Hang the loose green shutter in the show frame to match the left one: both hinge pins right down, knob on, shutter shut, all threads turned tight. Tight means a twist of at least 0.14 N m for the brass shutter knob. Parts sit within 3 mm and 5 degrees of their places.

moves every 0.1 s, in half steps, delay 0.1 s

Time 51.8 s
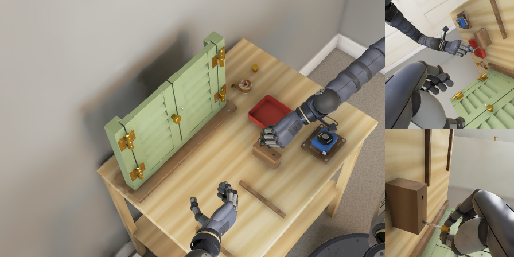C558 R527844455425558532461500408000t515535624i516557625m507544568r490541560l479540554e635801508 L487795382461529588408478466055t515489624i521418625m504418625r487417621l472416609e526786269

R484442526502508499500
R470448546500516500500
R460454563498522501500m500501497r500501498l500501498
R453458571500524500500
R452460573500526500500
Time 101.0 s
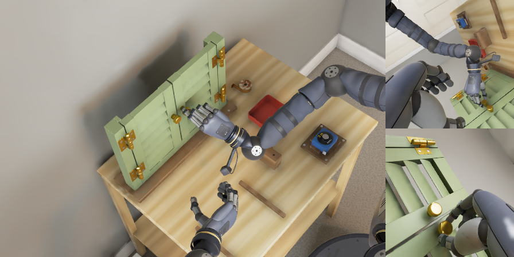C558 R472819463427500568466414463011t515530624i515566625m506545569r490542562l478541555e581813481 L487795382461529588408478466055t515489624i521418625m504418625r487417621l472416609e526786269

Rt496497500i504503500
Rt490500500i510500500
Rt486505500i514495500
Rt487507500i513493500
Rt495509500i506492499
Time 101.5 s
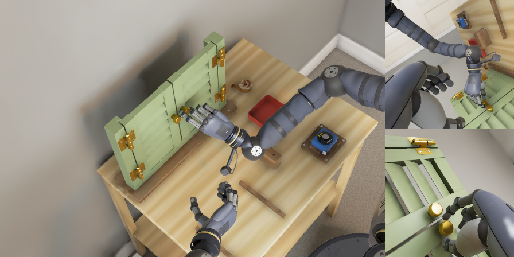C558 R472819463427500568466414463012t504529624i527567626m506545569r490542562l478541555e581813481 L487795382461529588408478466055t515489624i521418625m504418625r487417621l472416609e526786269

Rt504512499i497488497
Rt511515498i493485496
Rt513510499i493488497
hold
Rt512509498i494490496
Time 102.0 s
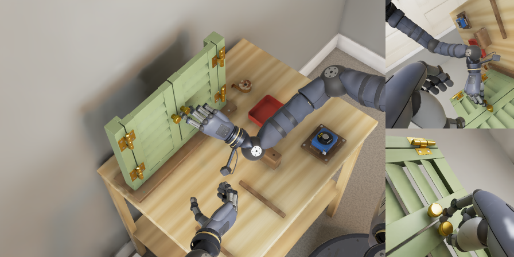C558 R472819463427500568466414463001t503537624i527560625m506545569r490542562l478541555e581813481 L487795382461529588408478466055t515489624i521418625m504418625r487417621l472416609e526786269

Rt512510497i494489495
Rt513511496i494488495
Rt513512496i494488495
Rt513513495i495487495
Rt512515495i496486495
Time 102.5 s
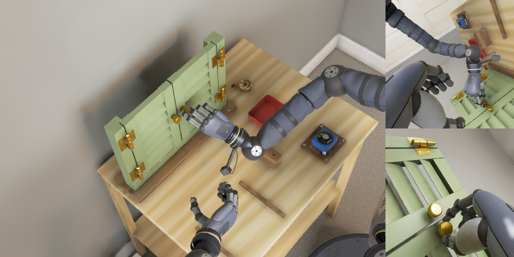C558 R472819463427500568466414463007t509532624i521564626m506545569r490542562l478541555e581813481 L487795382461529588408478466055t515489624i521418625m504418625r487417621l472416609e526786269

Ri498485495
Rt504499500i497501500
Rt502497499i498503500
Rt501495499i499505500
R498500501t498496500i502503500
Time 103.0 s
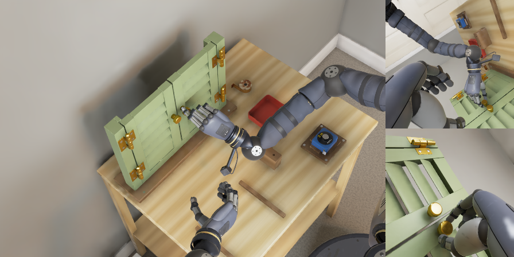C558 R472819463427500568466414463012t515529624i515568625m506545569r490542562l478541555e581813481 L487795382461529588408478466055t515489624i521418625m504418625r487417621l472416609e526786269

Rt492499500i508501500
Rt487503500i513497500
Rt486507500i514494500
Rt491508500i508492500
Rt501511499i500490498
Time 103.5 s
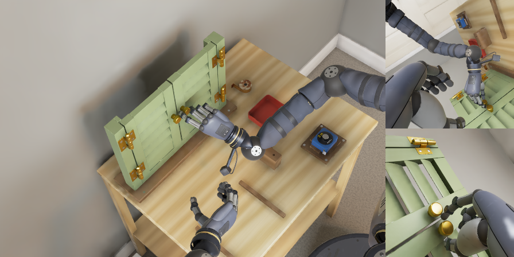C558 R472819463427500568466414463010t501530624i530566626m506545569r490542562l478541555e581813481 L487795382461529588408478466055t515489624i521418625m504418625r487417621l472416609e526786269

Rt509514498i494486496
Rt512515497i493485495
Rt512509499i494489497
Rt512508499
Rt513509498i494489496
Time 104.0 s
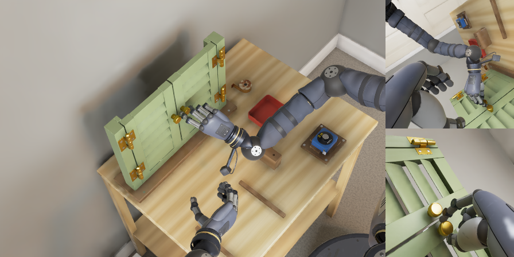C558 R472819463427500568466414463001t503537624i528561625m506545569r490542562l478541555e581813481 L487795382461529588408478466055t515489624i521418625m504418625r487417621l472416609e526786269

Rt513510497i493488495
Rt513511496
Rt513512495i494487494
Rt512514495i495486495
Rt512515495
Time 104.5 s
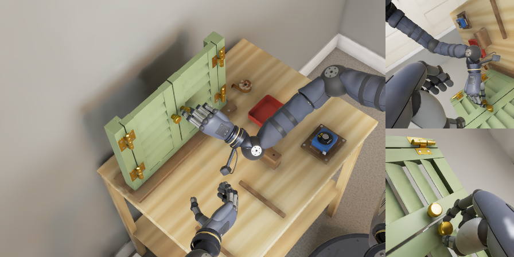C558 R472819463427500568466414463008t509532624i520564625m506545569r490542562l478541555e581813481 L487795382461529588408478466055t515489624i521418625m504418625r487417621l472416609e526786269

hold
Rt503498500i498502500
Rt502495500i499505500
Rt500495499
Rt495497499i505502499
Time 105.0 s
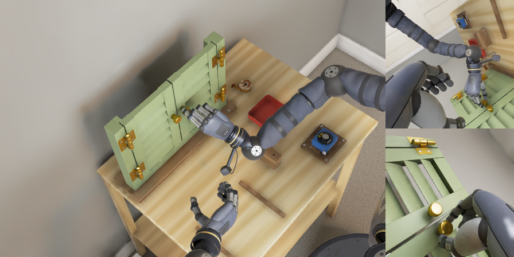C558 R472819463427500568466414463014t516528624i515569625m506545569r490542562l478541555e581813481 L487795382461529588408478466055t515489624i521418625m504418625r487417621l472416609e526786269

Rt488502500i511498500
Rt485506500i514495500
Rt488508500i511493500
Rt497509499i504491499
Rt506513499i496488498
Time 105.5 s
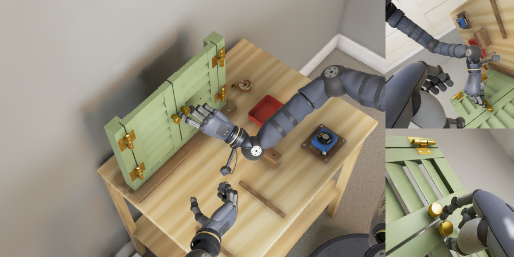C558 R472819463427500568466414463007t500532624i530564625m506545569r490542562l478541555e581813481 L487795382461529588408478466055t515489624i521418625m504418625r487417621l472416609e526786269

Rt511515498i493485496
Rt513509499i494489496
Ri494489496
Rt513509498
Rt513510497i494489495
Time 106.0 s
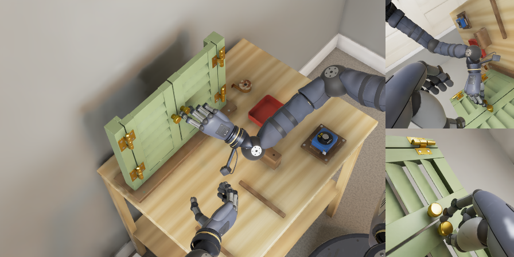C558 R472819463427500568466414463002t504536624i527561625m506545569r490542562l478541555e581813481 L487795382461529588408478466055t515489624i521418625m504418625r487417621l472416609e526786269

Rt513511496i494488495
Ri494487495
Rt512513495i494486495
Rt511515495
Rt510516494i497485495
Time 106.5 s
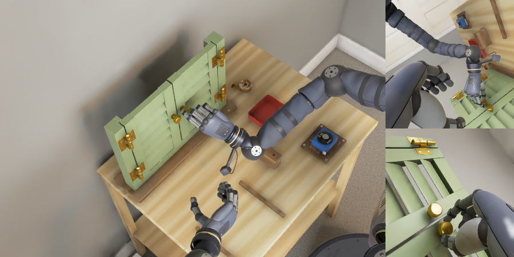C558 R472819463427500568466414463009t511531624i518565625m506545569r490542562l478541555e581813481 L487795382461529588408478466055t515489624i521418625m504418625r487417621l472416609e526786269

Rt504500500i498501500
Rt502496500i499504500
Rt500495500i500505500
Rt497497500i503503500
Rt491500500i509500500
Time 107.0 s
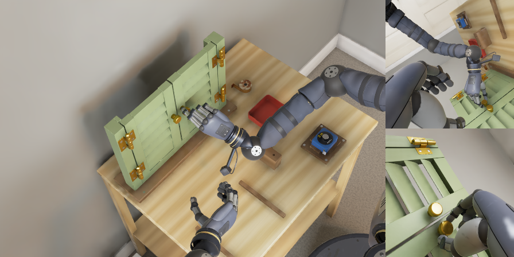C558 R472819463427500568466414463015t515527624i515569625m506545569r490542562l478541555e581813481 L487795382461529588408478466055t515489624i521418625m504418625r487417621l472416609e526786269

Rt486504500i513496500
Rt486507499i513493499
Rt493508499i507492499
Rt503511499i499489498
Rt510514498i494486497
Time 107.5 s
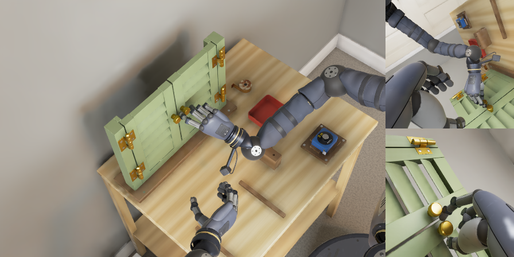C558 R472819463427500568466414463005t500534624i530562625m506545569r490542562l478541555e581813481 L487795382461529588408478466055t515489624i521418625m504418625r487417621l472416609e526786269

Rt511514498i493486496
Rt512509499i494489497
Rt512509498i494490496
Rt513509498i494490496
Rt513510496i493489495
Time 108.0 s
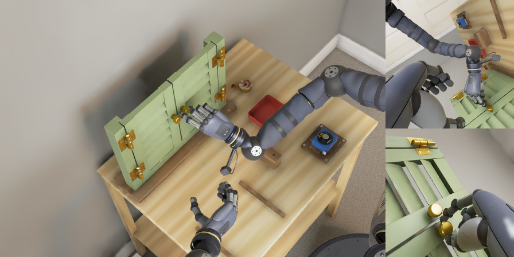C558 R472819463426500568466414463003t504536624i527561625m506545569r490542562l478541555e581813481 L487795382461529588408478466055t515489624i521418625m504418625r487417621l472416609e526786269

Rt513512496
Rt513513495i494487495
Rt512515495i496486495
Ri497485495
Rt509516494i499485495
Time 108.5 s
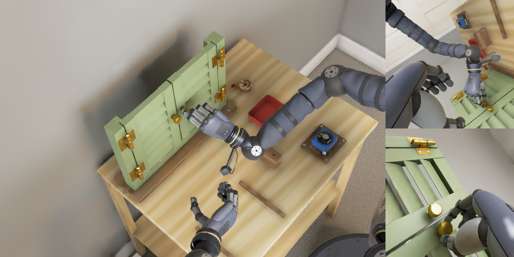C558 R472819463427500568466414463009t512531624i518565625m506545569r490542562l478541555e581813481 L487795382461529588408478466055t515489624i521418625m504418625r487417621l472416609e526786269

Rt503498500i498503500
Rt501495499i499505500
Rt498495500i501505500
Rt493498500i506502500
Rt488502500i512498500
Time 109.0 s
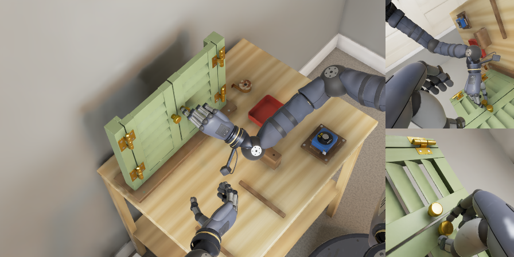C558 R472819463427500568466414463016t515527624i516570625m506545569r490542562l478541555e581813481 L487795382461529588408478466055t515489624i521418625m504418625r487417621l472416609e526786269

Rt486507500i514494500
Rt490508500i510492500
Rt499510500i502490499
Rt507513498i495487497
Rt512515497i493485495
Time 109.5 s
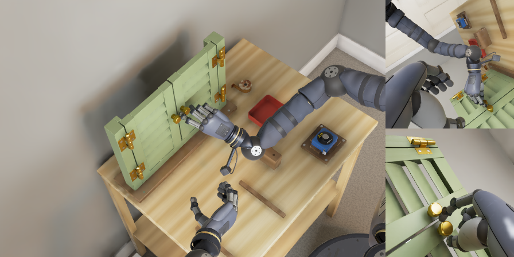C558 R472819463427500568466414463002t501536624i530561625m506545569r490542562l478541555e581813481 L487795382461529588408478466055t515489624i521418625m504418625r487417621l472416609e526786269

Rt513509498i494489496
Ri494489496
Ri494489496
Rt513510497i494489495
Rt513511496i494488495
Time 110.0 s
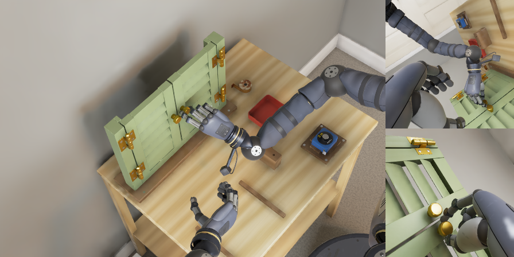C558 R472819463427500568466414463003t504535624i526562625m506545569r490542562l478541555e581813481 L487795382461529588408478466055t515489624i521418625m504418625r487417621l472416609e526786269

Rt513512495i493488495
Rt513513495
Ri496486495
Rt509516495
Rt503499500i497501500
